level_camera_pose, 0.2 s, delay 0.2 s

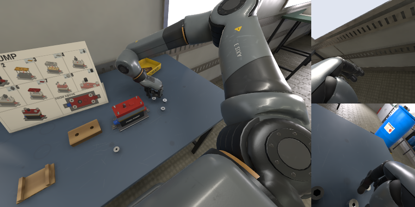R -7 424 435, 0 100 0, 100 0 1, 17, tips 17 23 124, 26 69 125, 6 44 75, -13 40 67. L -620 274 -151, -1 100 0, 97 1 -23, 96, tips 17 13 122, 29 -106 123, 6 -107 125, -18 -107 121. Base. Camera 1285, 0 74 67, 100 0 0
R498606359500600500600500501017t500500500i500500500m500500500r500500500 L345569212499600500597501477096t500500500i500500500m500500500r500500500 B500500500

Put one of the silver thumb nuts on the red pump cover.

R498608359500600501600500501017t499500499i500501500
